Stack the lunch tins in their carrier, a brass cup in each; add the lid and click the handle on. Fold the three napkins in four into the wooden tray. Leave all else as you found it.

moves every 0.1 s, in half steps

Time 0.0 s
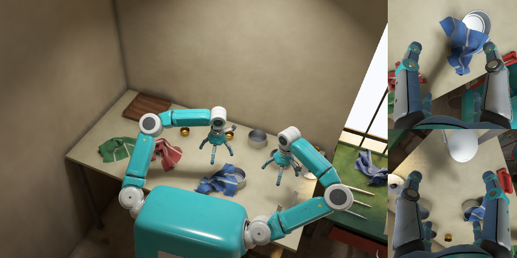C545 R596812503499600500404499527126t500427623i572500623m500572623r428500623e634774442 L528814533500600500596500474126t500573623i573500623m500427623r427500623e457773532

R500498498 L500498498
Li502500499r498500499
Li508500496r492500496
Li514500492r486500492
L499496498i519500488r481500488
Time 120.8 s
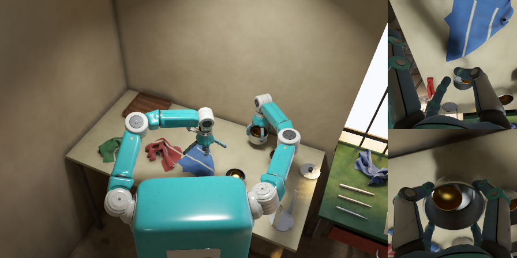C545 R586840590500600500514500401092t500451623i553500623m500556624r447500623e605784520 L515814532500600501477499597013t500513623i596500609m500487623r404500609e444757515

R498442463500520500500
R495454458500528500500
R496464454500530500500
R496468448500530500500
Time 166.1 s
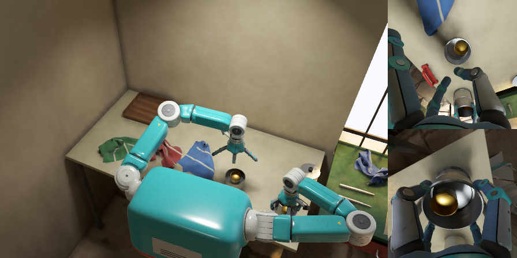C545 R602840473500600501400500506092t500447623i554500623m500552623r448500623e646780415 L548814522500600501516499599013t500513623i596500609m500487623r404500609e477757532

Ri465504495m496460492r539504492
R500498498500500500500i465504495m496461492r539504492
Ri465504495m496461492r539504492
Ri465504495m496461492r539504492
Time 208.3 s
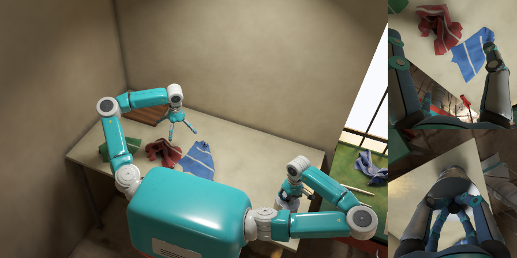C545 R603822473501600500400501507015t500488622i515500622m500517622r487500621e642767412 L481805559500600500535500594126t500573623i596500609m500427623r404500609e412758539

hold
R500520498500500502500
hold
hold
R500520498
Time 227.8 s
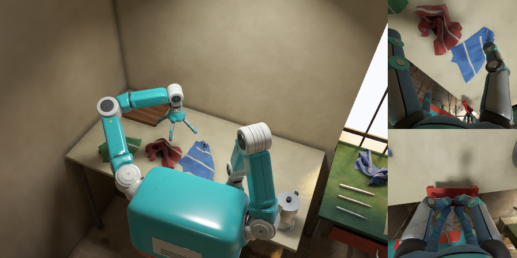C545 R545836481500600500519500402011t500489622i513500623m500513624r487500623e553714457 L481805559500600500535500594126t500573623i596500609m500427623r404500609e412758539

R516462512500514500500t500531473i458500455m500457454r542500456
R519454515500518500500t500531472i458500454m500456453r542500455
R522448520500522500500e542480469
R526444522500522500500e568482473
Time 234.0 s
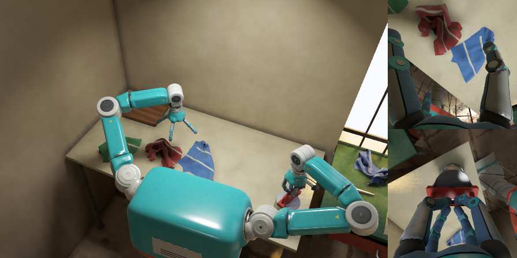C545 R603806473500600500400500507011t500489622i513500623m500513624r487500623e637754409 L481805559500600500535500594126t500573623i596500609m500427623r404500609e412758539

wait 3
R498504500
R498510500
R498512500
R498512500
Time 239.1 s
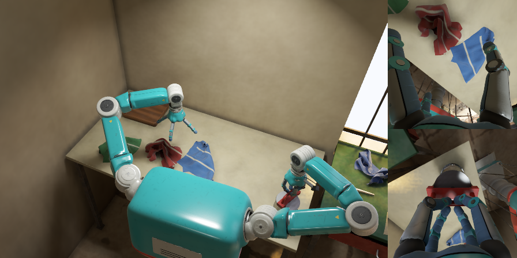C545 R603806473499600500400499507011t500489622i513500623m500513624r487500623e637754408 L481804559500600500535500594126t500573623i596500609m500427623r404500609e412758539

R498498500
hold
hold
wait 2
R500496498
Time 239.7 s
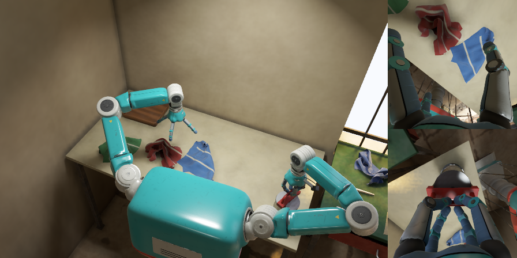C545 R602806473499600500400499507011t500489622i513500623m500513624r487500623e637754409 L481804559500600500535500594126t500573623i596500609m500427623r404500609e412758539

hold
R498494500
R498494500
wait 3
R499496498
hold
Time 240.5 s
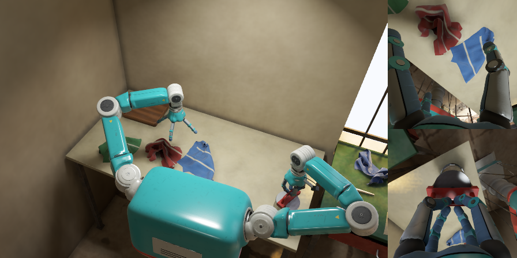C545 R602806473499600500400499507011t500489622i513500623m500513624r487500623e637754408 L481804559500600500535500594126t500573623i596500609m500427623r404500609e412758539

R500498500
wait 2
R499498498
hold
Rt500531473i458500455m500457453r542500456
Rt500522483i467500471m500466469r533500471
Rt500500496i492500492m500491491r509500492
Rt500484500i513500499m500513498r487500499
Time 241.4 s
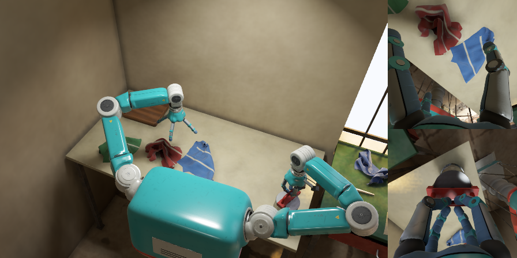C545 R603807473499600500400499507012t500488621i514500622m500514623r486500622e638754408 L481805559500600500535500594126t500573623i596500609m500427623r404500609e412758539

Rt500481501i517500500m500517499r483500500
Rt500481503i519500502m500519502r481500502
Rt500492501i510500501m500510501r490500501
Rt500499501i503500501m500503501r497500501
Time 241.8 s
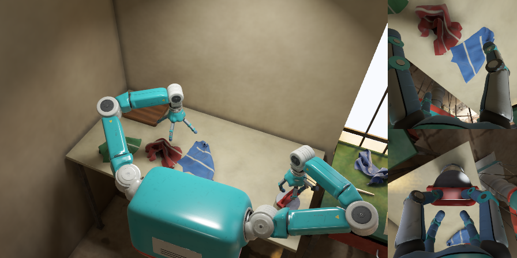C545 R602806473500600500400500507048t500469623i530500623m500530623r470500623e637754409 L481804559500600500535500594126t500573623i596500609m500427623r404500609e412758539

Ri499500500
Rr501500500
Rt500501500
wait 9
R500492500
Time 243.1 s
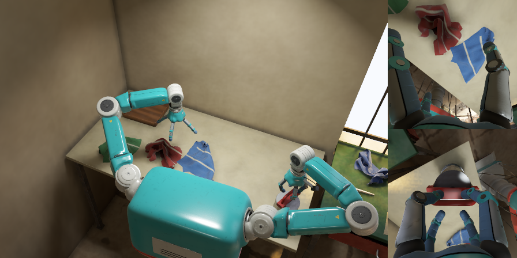C545 R602806473500600500400500507045t500471624i529500623m500530623r471500623e637754409 L481805559500600500535500594126t500573623i596500609m500427623r404500609e412758539

R500484500
R498476500
R498470500
R500468500
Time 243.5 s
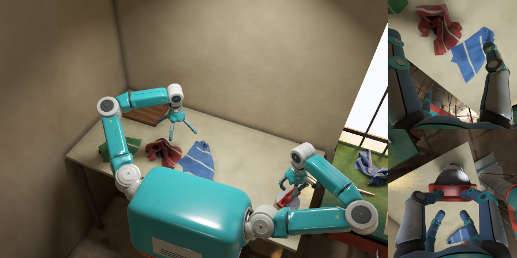C545 R602802473500600500400500507045t500471624i529500623m500530623r471500623e637753409 L481805559500600500535500594126t500573623i596500609m500427623r404500609e412758539

R500470500
R498476500
R498484500
hold
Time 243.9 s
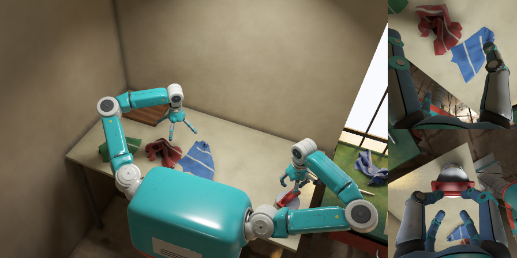C545 R602797473500600500400500507045t500471624i529500623m500530623r471500623e637752409 L481805559500600500535500594126t500573623i596500609m500427623r404500609e412758539

R500496498
hold
hold
R491496514t500496500i504500500m500504500r496500500
R482494533500498498500t500488500i512500500m500512500r488500500
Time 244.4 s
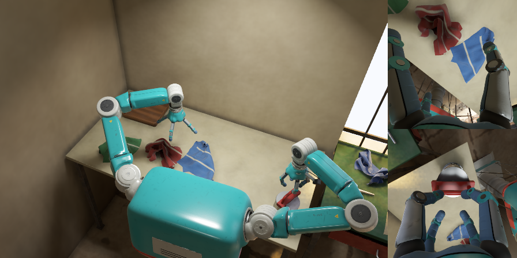C545 R602797474500600500400500507046t500470624i530500623m500530623r470500623e636750410 L481804559500600500535500594126t500573623i596500609m500427623r404500609e412758539

R472494549500496498500t500480500i520500500m500520500r480500500
R465494560500494500500t500475500i525500500m500525500r475500500
R457496568500494500500t500473500i528500500m500527500r472500500
R450500573500494500500t500478500i526500500m500526500r474500500
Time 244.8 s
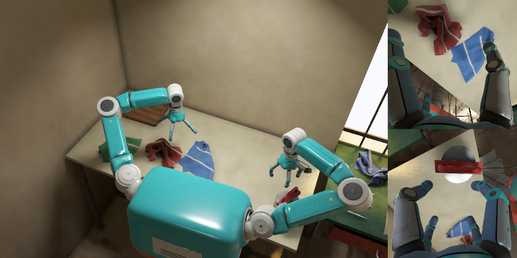C545 R594796487501600500400501503099t500443624i555500624m500555624r445500624e631739425 L481804559500600500535500594126t500573623i596500609m500427623r404500609e412758539

R441506568500494500500i517500499m500517499
R434514561500492500500t500492499r492500499
R430520552502492500500
R428524545502492500500
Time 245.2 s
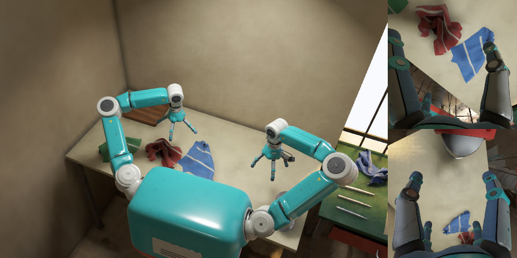C545 R581800501501600499400501498126t500428623i572500623m500572623r428500623e622732443 L481805559500600500535500594126t500573623i596500609m500427623r404500609e412758539

R427524540502492500500
R427524540500492500500
R426524542500492500500
R424526544502492500500e439498568
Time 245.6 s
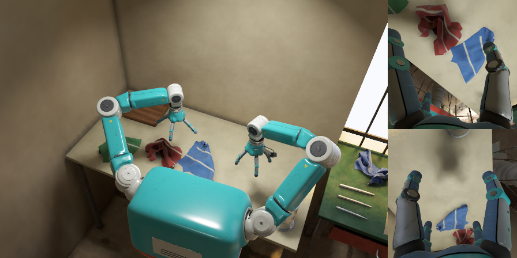C545 R565806511501600499400501492126t500427623i572500623m500572623r428500623e611731460 L481805559500600500535500594126t500573623i596500609m500427623r404500609e412758539

R424526542502494500500
R429526541502494500500
R434522538500492502500
R443520532500494500500
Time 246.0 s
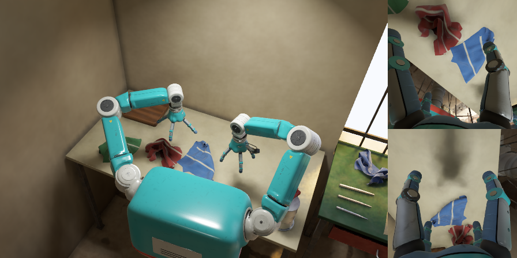C545 R549812520500600499401500486126t500427623i572500623m500572623r428500623e598733474 L481805559500600500535500594126t500573623i596500609m500427623r404500609e412758539

R458514523502496500500
R472508514
R486502507500498500500
hold
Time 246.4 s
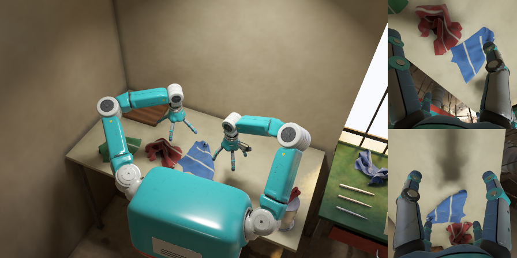C545 R542815524501600500401501484126t500427623i572500623m500572623r428500623e592735479 L481805559500600500535500594126t500573623i596500609m500427623r404500609e412758539

hold
hold
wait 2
Ri502500499r498500499
Ri508500497r492500497
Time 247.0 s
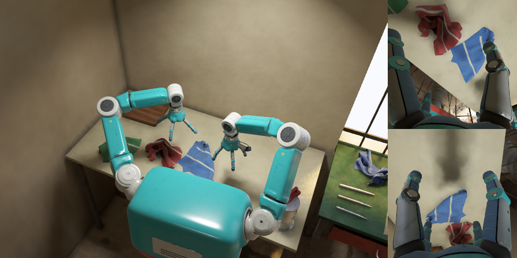C545 R542815524501600500401501484126t500427623i573500623m500572623r427500623e592735479 L481805559500600500535500594126t500573623i596500609m500427623r404500609e412758539

Ri512500494r486500493
Ri518500490r484500490
Ri514500491r487500491
Ri511500492r489500492
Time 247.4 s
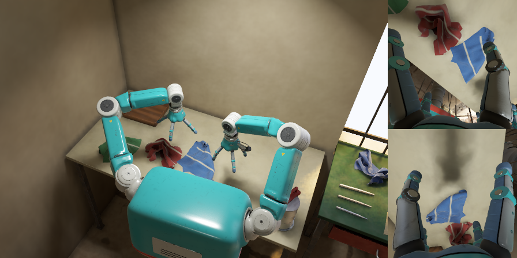C545 R542815524501600500401501484126t500427623i591500613m500572623r410500613e592735479 L481805559500600500535500594126t500573623i596500609m500427623r404500609e412758539

Ri507500494
Rr495500496
hold
R499500498t500509500m500492500r499500499 L500500498500502500500t500491500m500509500
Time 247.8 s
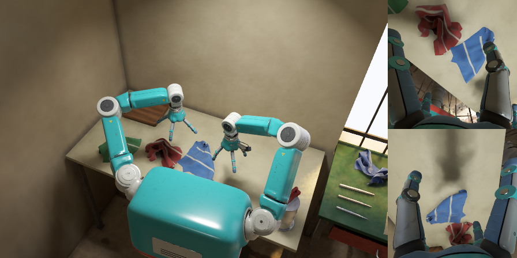C545 R542815524501600500401501484126t500427623i596500609m500572623r404500609e592735479 L481805559500600500535500594126t500573623i596500609m500428623r404500609e412758539

R494504499500502500500t500512500m500488500 L500506498500508500500t500487500m500512500
R492510498500504500500t500511500m500489500 L500514498500514500500t500488500m500511500
R490514498502504500500t500509499m500490499 L502520499500516500500t500492500m500511500
R488516497502506500500t500506500m500489500 L505524497500520500500t500494500m500511500
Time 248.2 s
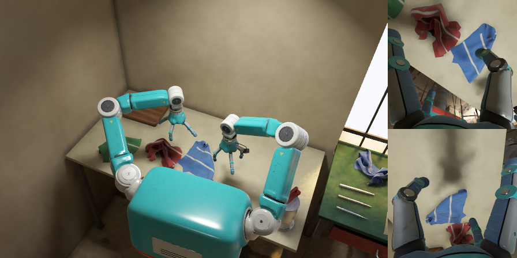C545 R540818524500600500401500486102t500442623i596500608m500557623r404500608e591735480 L482809559500600500545500589102t500558623i596500609m500442623r404500609e413759540

R488518499500506500500t500505500m500489500 L505526497500524500500t500495500m500511500
R486520499500506500500t500505500m500488500 L503526497500526500500t500495500m500511500
R486520499500506500500t500507500m500489500 L503528497500524500500t500494500m500511500
R486520499500506500500t500508500m500489500 L505528497500524498500t500493500m500512500
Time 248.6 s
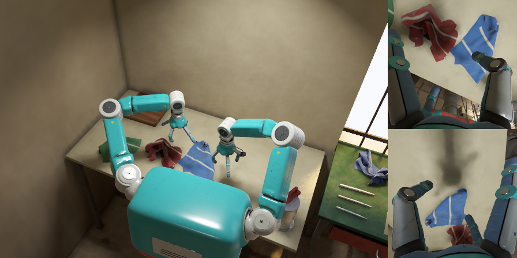C545 R537823524500600500400500491082t500449623i596500608m500544623r404500608e588737482 L483815559500600500561500579082t500551623i596500609m500456623r404500609e413763541

R486520499500506500500t500508500m500488500 L505528497500524500500t500492500m500512500
R486520499500506500500t500508500m500488500 L502526499502524500500t500492500m500512500
R486520499502506500500t500507500m500489500 L503526497500524500500t500492500m500512500
R486520499502506500500t500510500m500494500 L503526497500524500500t500489500m500512500
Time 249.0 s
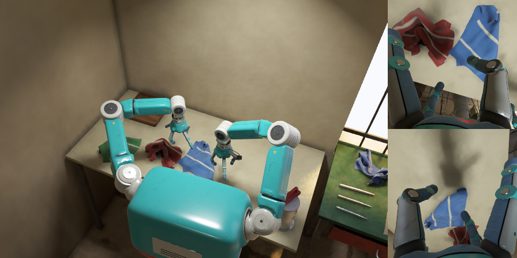C545 R534828525500600500400500496059t500459623i596500608m500531624r404500608e585739485 L484822558500600500574500567059t500541624i596500609m500469624r404500609e413766542

R488520497500506500500t500512500m500496500 L505528497500524500500t500488500m500506500
R488518499500506500500t500507500 L505528497500524498500t500488500m500505500
R486518499500506500500t500509497i498500502m500485495r502500501 L504526499500524498500m500503499
R484520498500506500500t500504500i501500500m500499500r501500500 L503526497500524500500t500495498i499500501m500510497r501500501
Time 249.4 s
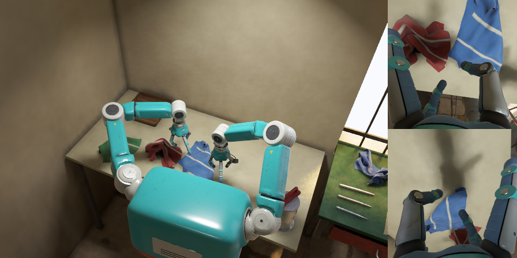C545 R531832524500600500400500500040t500470622i596500609m500523622r405500609e582741487 L485828558500600500585500552039t500528623i596500609m500476623r404500609e414770543

R486520499502506500500t500508498i499500501m500492497r501500501 L505528497500524500500t500496500i501500500m500501500r499500500
R488520497502506500500t500500501i500500499m500507502r498500499 L505528497500524500500t500495498i499500500m500505498r501500500
R486520497500506500500 L502526499502524500500t500490497i497500503m500512495r503500503
R486520499500506500500i503500497 L503526497502524500500t500499500i500500499m500499500r500500499
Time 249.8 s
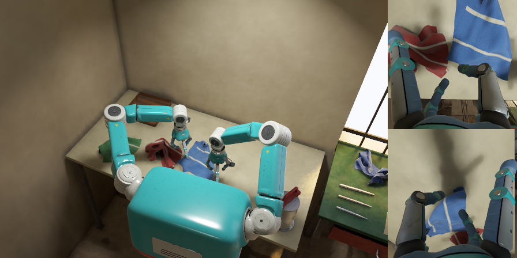C545 R529838524500600500400500505042t500472623i593500611m500527623r403500608e578743489 L486835558500600500594500535022t500520621i593500611m500485620r407500611e415774545

R486520499500508500500i503500497 L503528497500524500500i503500497m500494502r497500497
R486520499500508500500m500501500 L505528497500524500500i503500497r497500497e503508503
R486520499500506500500i503500497 L505528497500524500500i503500497r497500497
R488518499500504500500 L505526497500524500500
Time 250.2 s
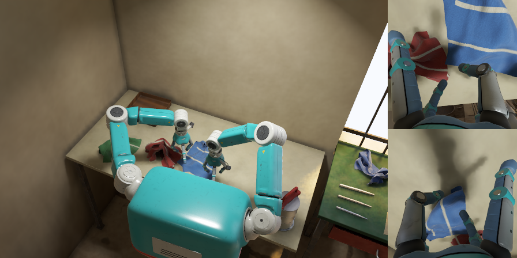C545 R526842524500600500401500510044t500471623i593500611m500529623r404500608e575745491 L487842558500600500598500517034t500524623i593500611m500477623r407500611e417776545

R488516499502504500500 L502524499500520500500
R490512498502504500500 L502516499500516498500
R495508497500504500500 L500510498500512498500
R496504499 L500504498500506500500
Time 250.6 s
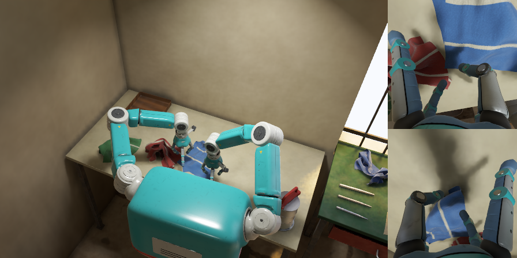C545 R524845524500600500401500513044t500471623i593500611m500529623r404500608e572747492 L487845558500600500600500506034t500524623i593500611m500477623r407500611e417779546

L500500498
hold
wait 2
R498502500t500503500i503500497m500497500 L500502500i503500497r497500497
R496508501t500506498i502500498m500491497r501500501 L502508499t500497499i502500498m500506498r498500498
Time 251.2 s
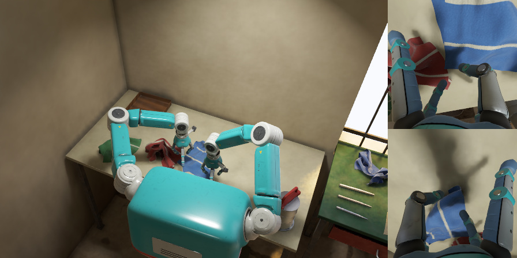C545 R524846525500600500401500513043t500472623i593500611m500528623r404500608e572747493 L487846558500600500600500506034t500524623i593500611m500477623r407500611e417779546

R493516503t500503500i503500497m500497500r500500499 L504516499t500501500i503500497m500499500r497500497
R493520504t500506498i502500498m500490497r501500501 L504520499t500497499i503500498m500505498r497500498
R492522506t500498501i504500497m500502501r499500499 L504524499t500500501i502500498m500498501r498500498
R492524506t500498501m500503501 L504524499t500500501i503500497r497500497
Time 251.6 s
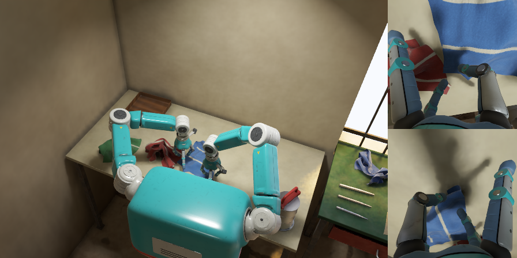C545 R522851526500600500401500513030t500477622i593500612m500521621r405500610e569751495 L488851558500600500600500506029t500522622i594500611m500479622r406500611e419782547

R495524503 L504524499
R496524501i503500497 L502524499i502500498
R498526500 L500524498
R500524500 L500524498
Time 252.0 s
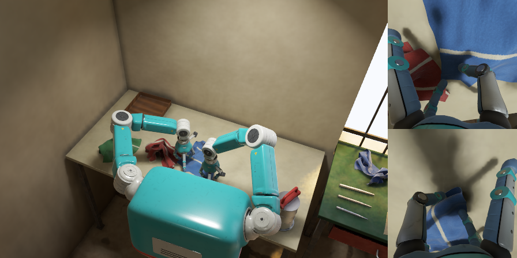C545 R521857527500600500401500513038t500474623i594500610m500525623r405500610e568755496 L489857558500600500600500506033t500523623i596500609m500477623r404500609e420785547

R500518500i502500498 L500518500
R499510498 L498510500
R499502498i502500498
hold
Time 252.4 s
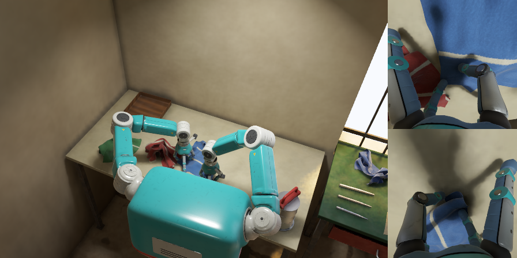C545 R521860527500600500401500513038t500474623i593500611m500525623r405500610e567757497 L489860558500600500600500506033t500523623i596500608m500477623r404500609e420787547

L500498498
Ri502500498
R500498498
R500500498 L500500498
R500502498i502500498 L500502498
R498504500 L499504498
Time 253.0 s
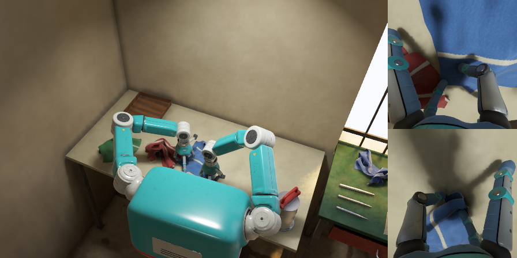C545 R522860527500600500401500513038t500474623i592500612m500525623r405500610e567757497 L489861558500600500600500506033t500523623i596500608m500477623r404500609e420788547

R498504500i504500496 L499504498
R500504498 L500504498
R500504498
R500504498
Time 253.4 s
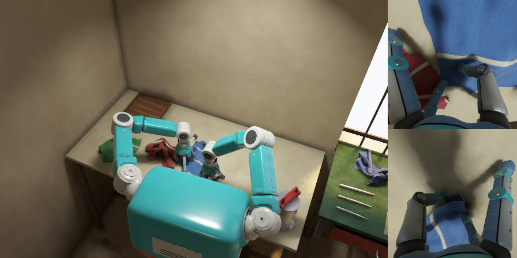C545 R521861527500600501401499513037t500474623i592500612m500525622r405500610e566758498 L489861558500600500600500506032t500523623i596500608m500477623r404500609e421788547

R500504498m500501501 L498504500m500499501
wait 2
Rm500502502 Lt500501500
hold
Rm500503502
Lt500501501
Rt500504500m500498501 Lt500497501m500502501
Rt500505500m500497501 Lt500496501m500504501
Rt500505500m500496501 Lt500495500
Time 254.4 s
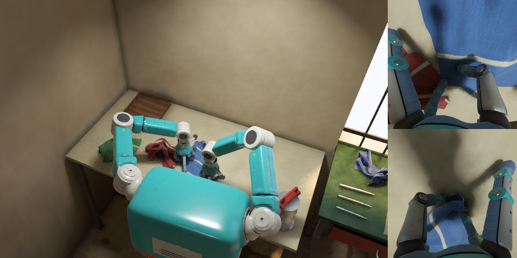C545 R521861527499600501401499513033t500477623i592500612m500523623r405500610e567758498 L489861558500600500600500506029t500521623i596500608m500479623r404500609e421788547

Rt500505500m500496501 Lt500494500m500505500
Rt500505500m500496501 L499504498t500494500m500505500
Rt500505500m500496501 Lt500495500m500505500
Rt500505500m500496501 Lt500495500m500505500
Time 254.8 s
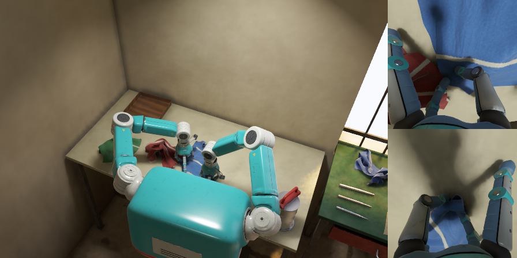C545 R521861527499600501401499513021t500483623i592500612m500518623r405500610e567758498 L489861558500600500600499506017t500515623i596500608m500484623r404500609e421788547

Rt500505500m500496501 Lt500495500m500505500
Rt500505500m500496501 Lt500494500m500505500
R502506499t500505500m500496501 Lt500494500m500505500
Rt500505500m500496501 Lt500494500m500505500
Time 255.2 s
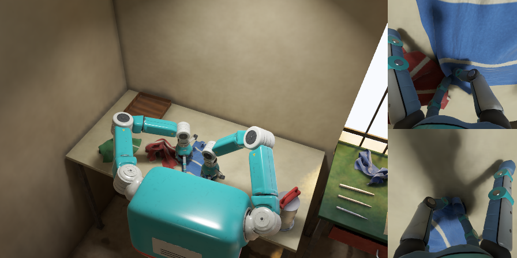C545 R521861527499600501401499513011t500488624i592500612m500513623r405500610e566758498 L489861558500600500600499506007t500509624i596500608m500488624r404500609e421788547

R503504497t500506500m500502501 Lt500494499m500506499
Rt500506499 Lt500493499m500504499
Rt500507499m500502500 L498504500t500494497m500508496
Rt500507499 Lt500487491i497500503m500520488r503500503
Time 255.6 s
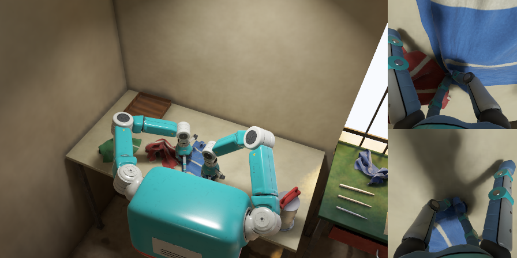C545 R521861527500600501401500513007t500493624i592500612m500514623r405500610e567758498 L489861558500600500600500506000t500504624i596500608m500491624r404500609e421788547

R500504498t500507499 Lt500480485i495500504m500529478r505500504
Lt500479484i495500504m500531476r505500504
Rt500511493i503500498m500487494r500500499 Li495500504r505500504
R499504498t500518486i501500500m500475485r502500502 L499502498i495500504m500528478r505500504
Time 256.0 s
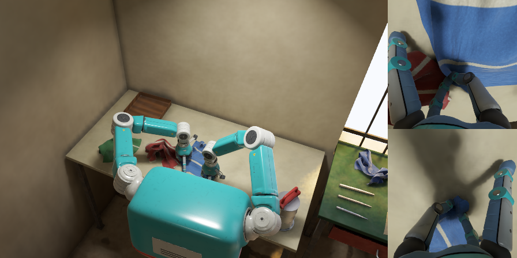C545 R522861527500600500401500513003t500497624i593500612m500514623r405500610e567758498 L489861558500600500600500506000t500501622i591500612m500495622r409500613e421788547

R499502498t500522482i497500502m500469478r505500504 L499504498i495500504r506500504
Ri494500505m500472480r506500504 Li494500504r506500504
R500502498i494500504r506500504 Li494500504r506500504
R500504498i497500502r506500504 Li494500503r506500503
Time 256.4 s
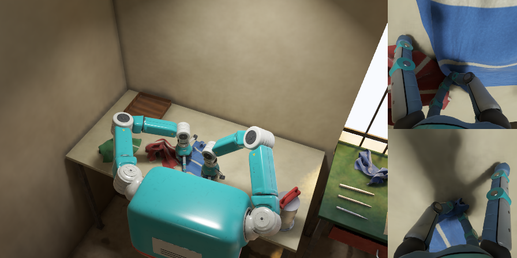C545 R521862527500600500401500513000t500499622i587500616m500511621r412500615e566758498 L489861558500600500600500506000t500501622i585500617m500495622r416500617e420788547

Ri498500501r506500504 Li494500503r506500503
Ri496500503r506500503 Li495500503
Ri495500503r506500503 Li494500503r505500502
R500504498i496500502r505500503
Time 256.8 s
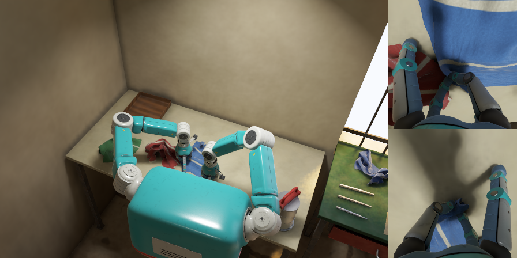C545 R521862527500600501401500513000t500499622i583500618m500511621r419500619e566758498 L489861558500600500600500506000t500501622i579500621m500495622r422500620e420788547

Ri499500500r506500503 Li498500501
Ri499500500 Li499500500
Ri497500501r503500501
Ri496500502r502500501
Ri496500502
